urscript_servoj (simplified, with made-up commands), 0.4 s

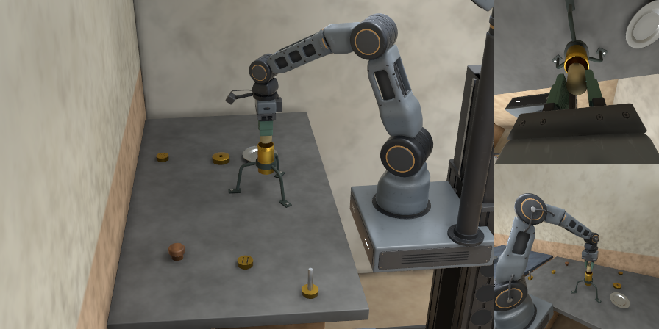R joints 33 14 106 0 60 -33, 413 -233 212, 0 -1 -100, 0 -100 1, 30. Torso joints 528. Base. Camera 558 1493 1069, -4 -87 -49, -100 7 -3
servoj([0.5836, 0.2484, 1.8446, -0.0022, 1.0417, -0.5830])
rq_move(174)
set_torso([0.528])
set_base([0.000, 0.000, 0.0000])

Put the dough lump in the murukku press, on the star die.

servoj([0.5836, 0.2860, 1.8819, -0.0024, 0.9652, -0.5827])
rq_move(177)
set_base([0.000, 0.000, -0.0004])
